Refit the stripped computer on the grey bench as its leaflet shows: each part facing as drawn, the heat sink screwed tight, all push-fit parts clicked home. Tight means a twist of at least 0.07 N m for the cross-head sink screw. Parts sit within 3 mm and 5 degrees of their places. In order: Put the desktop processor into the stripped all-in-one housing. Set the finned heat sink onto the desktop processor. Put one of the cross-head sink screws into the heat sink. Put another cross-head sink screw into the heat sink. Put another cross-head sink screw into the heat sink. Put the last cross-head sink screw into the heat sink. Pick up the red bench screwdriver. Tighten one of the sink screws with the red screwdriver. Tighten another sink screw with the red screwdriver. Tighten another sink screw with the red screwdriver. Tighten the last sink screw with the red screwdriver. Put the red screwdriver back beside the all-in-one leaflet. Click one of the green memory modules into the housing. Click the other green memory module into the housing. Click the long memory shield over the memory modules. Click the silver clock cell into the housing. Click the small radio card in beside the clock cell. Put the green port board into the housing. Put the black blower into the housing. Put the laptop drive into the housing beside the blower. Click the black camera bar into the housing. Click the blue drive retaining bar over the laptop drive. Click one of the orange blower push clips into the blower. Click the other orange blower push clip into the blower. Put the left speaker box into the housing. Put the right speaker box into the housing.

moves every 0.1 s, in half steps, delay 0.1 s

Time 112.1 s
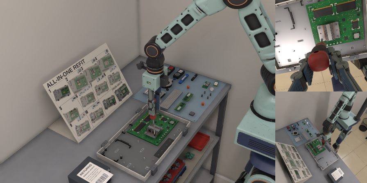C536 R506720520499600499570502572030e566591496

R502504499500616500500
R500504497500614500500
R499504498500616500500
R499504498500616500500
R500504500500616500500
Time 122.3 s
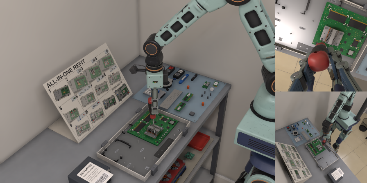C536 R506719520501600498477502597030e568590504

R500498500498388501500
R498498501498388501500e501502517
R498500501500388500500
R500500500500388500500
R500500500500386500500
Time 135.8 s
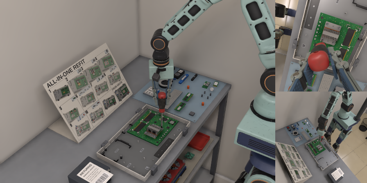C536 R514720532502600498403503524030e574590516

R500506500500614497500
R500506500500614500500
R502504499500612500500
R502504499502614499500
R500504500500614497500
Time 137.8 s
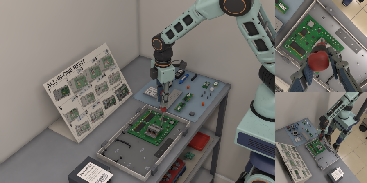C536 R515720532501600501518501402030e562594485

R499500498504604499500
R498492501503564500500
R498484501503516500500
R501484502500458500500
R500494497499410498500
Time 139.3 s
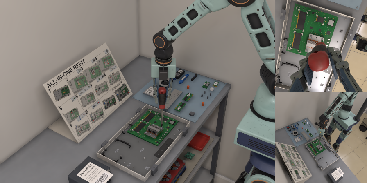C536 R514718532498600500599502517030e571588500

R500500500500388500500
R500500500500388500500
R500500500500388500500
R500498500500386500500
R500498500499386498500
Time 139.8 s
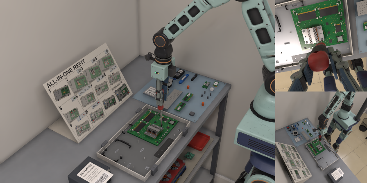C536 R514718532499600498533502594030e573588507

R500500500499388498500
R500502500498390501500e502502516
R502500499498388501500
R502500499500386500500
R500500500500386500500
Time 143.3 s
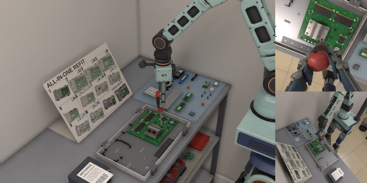C536 R515720533499600497516503599030e571589508

R502504499502614499500
R500504500500616500500
R500504500500616500500
R500504500500618500500
R500504500500616500500
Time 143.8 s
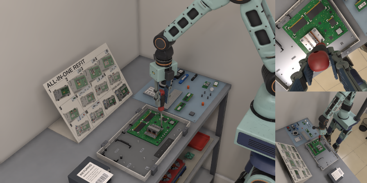C536 R515720532498600499594502534030e570589500

R500504500500614500500
R499502498502614499500e481508459
R499502498502616499500
R500502500502616499500
R498502501500614500500
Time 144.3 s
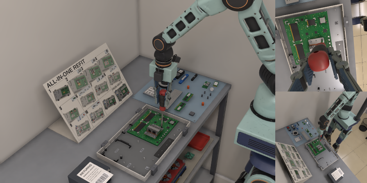C536 R515720532499600501574502433030e565591491

R498502501503614500500
R498502501503614500500
R500502500503614500500
R498500501502606499500
R498492501502566499500
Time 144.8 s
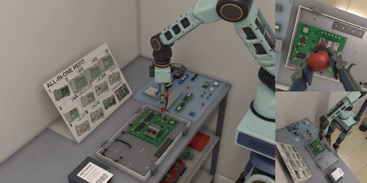C536 R515721532501600501476501403030e560596482

R500484500503516500500
R500486500503456500500
R500494500500410500500
R498500501499392498500
R500500500499390498500
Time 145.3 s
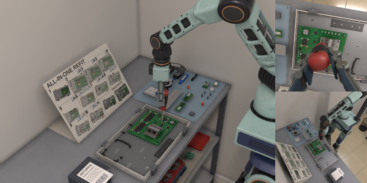C536 R514718532501600502503502400030e564593485

R502498499498390501500
R502498499498388501500e520486533
R501500502498388501500
R500500500500386500500
R500498500500388500500
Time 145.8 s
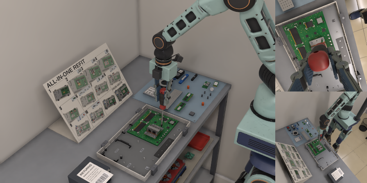C536 R514718532498600501589502454031e569589494

R500500500500388500500
R500500500499388498500
R500500500499388498500
R500500500498388501500
R500500500498388501500
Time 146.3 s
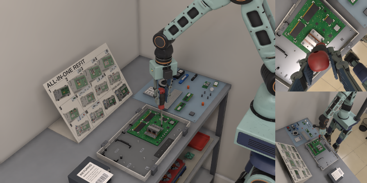C536 R515718532498600499583502556031e571588503

R500500500500386500500
R500500500500388500500
R500500500500386500500e503502518
R500498500500388500500
R500500500500386500500
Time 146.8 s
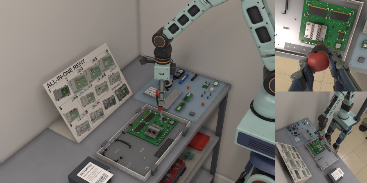C536 R515718532500600497491503600031e573588509

R500500500500386500500
R500500500498388501500
R500500500498388501500
R500500500500390500500
R500500500500390500500
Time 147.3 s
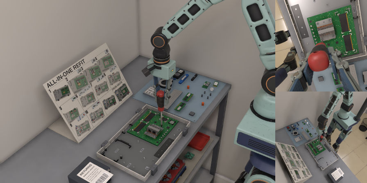C536 R514718532502600498408503539031e574589515

R500498500500386500500
R500498500498386501500
R500500500498388501500e505500514
R500500500500390500500
R499500498500386500500
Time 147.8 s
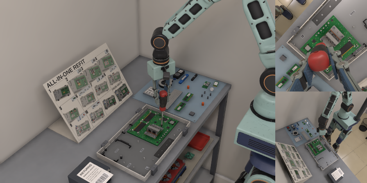C536 R514718533503600500421503439031e576589519

R502502499498396501500
R500510500498434501500e508508527
R500518500500486500500e497510522
R500514500500542500500
R500504500500576500500
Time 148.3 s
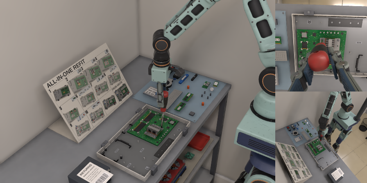C536 R514720532502600502465502406031e576591524

R500504500500558500500
R500504500500522500500
R500504500500506500500
hold
hold
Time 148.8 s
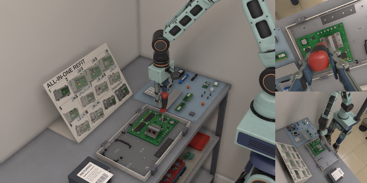C536 R514720532503600501436503423031e576590523

R500504500500548500500
R500504500500596500500
R500504500500614500500
R500504500502614499500
R500504500502616499500
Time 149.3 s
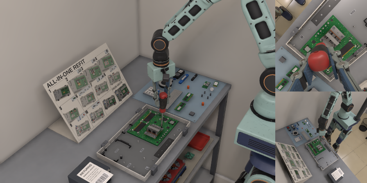C536 R514720532503600499402503478030e574590519

R502504499502616499500
R502504499500616500500
R502504499500618500500
R500504500502616499500
R499504498500614497500
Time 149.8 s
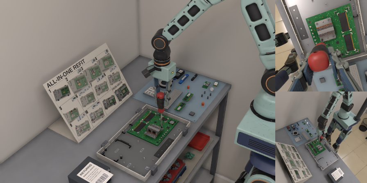C536 R515720532501600497435503576031e573589513

R500504500499616498500
R502504499500616500500
R502504499500616500500
R499504498502614499500e487502467
R499504498499614498500
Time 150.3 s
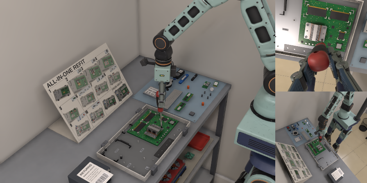C536 R515720532498600498536503593030e571589506

R500504500500614500500
R500504500500618500500
R499502498500616500500
R499502498500616500500
R499502498500614500500
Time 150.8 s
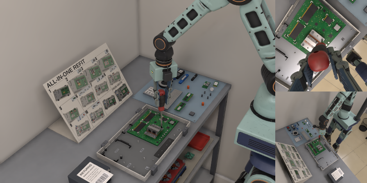C536 R515720532498600500599502513030e569589498

R500502500500616500500
R497502500500618500500
R497502500500616500500e479514456
R497502500501614502500
R499502498503616500500
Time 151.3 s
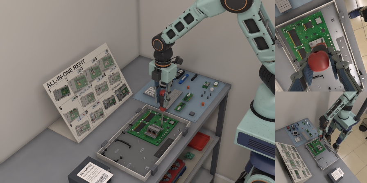C536 R515721532500600501559501419031e564592488

R498502501503616500500
R498502501500616500500
R498500501501610502500
R497492500503568500500
R497484500503516500500
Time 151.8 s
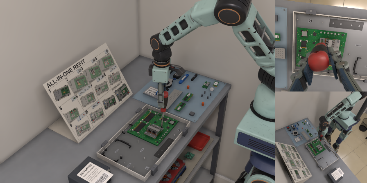C536 R515721532502600501462501407031e559597479

R500486500500458500500
R500494500500410500500
R501498502500392500500
R500498500500390500500
R500500500500388500500
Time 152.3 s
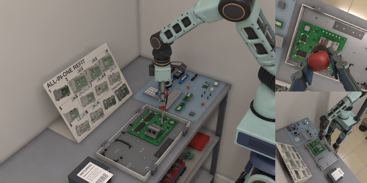C536 R514718532500600503524502403031e565592486

R500500500499388498500
R500500500499388498500
R500498500498388501500
R502498499498386501500
R502498499500386500500
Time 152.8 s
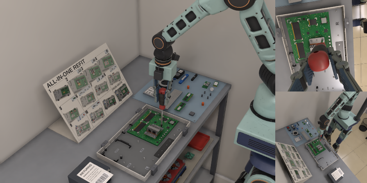C536 R514718532498600501597502474031e570589496

R500500500500388500500
R500500500499388498500
R500500500499388498500
R500500500498386501500
R500500500498388501500e505500519
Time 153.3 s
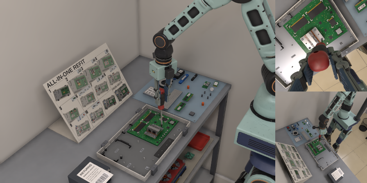C536 R514718532498600498569502572031e572588504

R501500502500386500500
R500500500500386500500
R500500500500388500500
R500500500500390500500
R500500500500388500500
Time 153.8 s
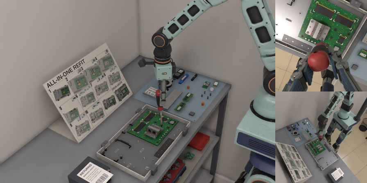C536 R515718532501600497470503595031e573588510

R500500500500386500500
R500500500498386501500
R500500500498388501500
R500500500500388500500
R500500500500388500500
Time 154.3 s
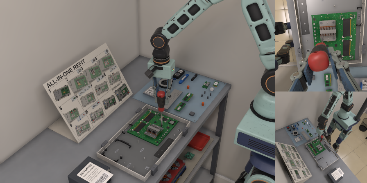C536 R514718532503600499402503519031e574589516

R500498500498388501500
R500498500498388501500e508500514
R500500500500388500500
R499500498500386500500
R500502500498396501500
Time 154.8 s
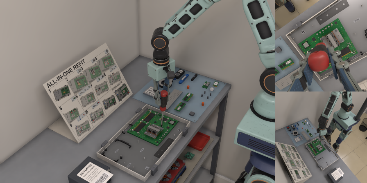C536 R514718532503600501436503423031e576589521

R500510500498434501500e505506526
R500518500500484500500e496508521
R500514500500542500500
R500504500500578500500
R500504500500558500500
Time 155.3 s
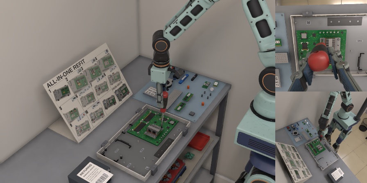C536 R514720532502600501451502413031e576590523

R500504500500524500500
hold
hold
R500504500500548500500
R500504500500596500500
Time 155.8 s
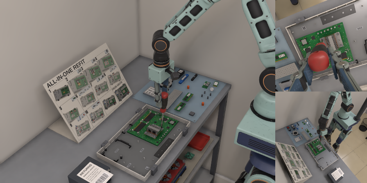C536 R514720532502600501433502426031e575590522

R500504500500614500500
R500504500500616500500
R500504500502614499500
R499504498500616497500
R502504499500616500500
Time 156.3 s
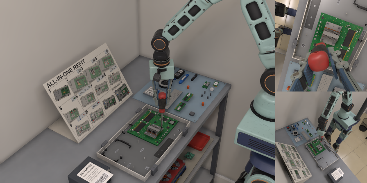C536 R514720532502600498402503522031e573590516

R502504499500614500500
R502504499500616500500
R499504498500616497500
R499504498499616498500
R502504499500616500500
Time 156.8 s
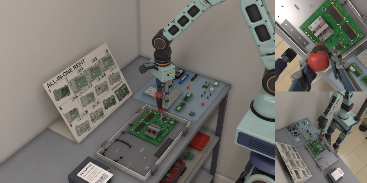C536 R514721532500600497472503596031e572589511

R502504499500616500500
R499504498499614498500
R499504498499614498500
R499502498500618500500e488502464
R499502498500616500500
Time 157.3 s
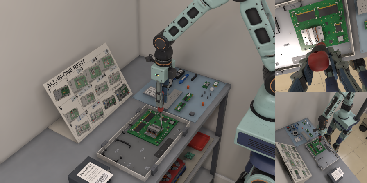C536 R515721532498600498571503570031e570589503

R499502498500616500500
R499502498500616500500
R500502500500616500500
R498502501500614500500
R498502501500616500500
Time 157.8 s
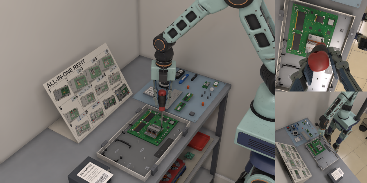C536 R515721532498600501596502470031e567590495

R499502498500616500500
R499502498503616500500
R497502500503614500500
R498502501500614500500
R498502501500616500500
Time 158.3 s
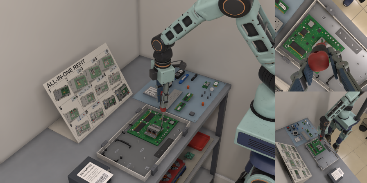C536 R515721532501600502519502402031e562594485

R497500500503608500500e476526453
R499492498503568500500
R498482501503516500500
R498484501500456500500
R499494498499410498500
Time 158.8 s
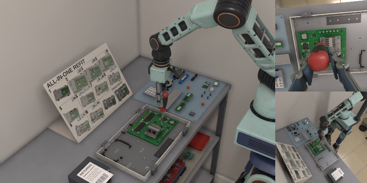C536 R514719532502600502465503406031e561596480

R500500500500392500500
R500500500498390501500
R502500499498388501500
R502500499500388500500
R500498500500386500500
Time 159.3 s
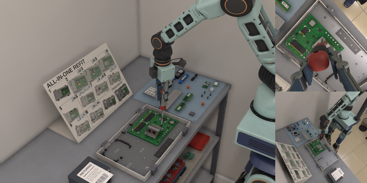C536 R514719532499600502562502422031e567590490

R500498500500388500500
R500500500499388498500
R502500499499388498500
R500500500498386501500
R501500502498388501500
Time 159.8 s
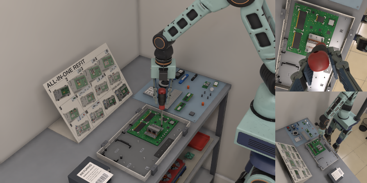C536 R514719532498600500599502517031e570588500

R501500502500388500500
R500500500500386500500e505500519
R500498500500388500500
R500500500500388500500
R500500500500386500500
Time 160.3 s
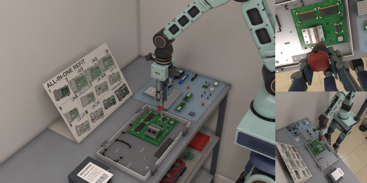C536 R515718532499600498533503594031e572588506

R500500500500386500500
R500500500500388500500
R501500502500388500500
R500500500500386500500
R500500500500388500500
